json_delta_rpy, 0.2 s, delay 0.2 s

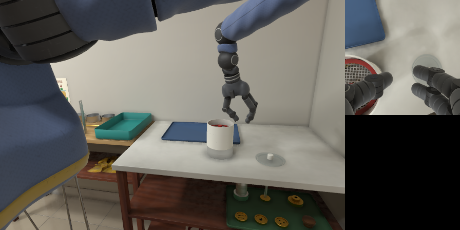R 743 -449 189, 30 -20 -93, -13 -98 17, 30, tips 0 -27 176, 15 25 178, -15 26 178. Base. Camera -154 -565 461, 86 43 -28, 44 -90 -4

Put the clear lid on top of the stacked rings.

{"arm": {"position": {"x": 1.7, "y": -31.6, "z": -27.0}, "rotation": {"roll": -0.4, "pitch": -1.1, "yaw": -2.7}}}
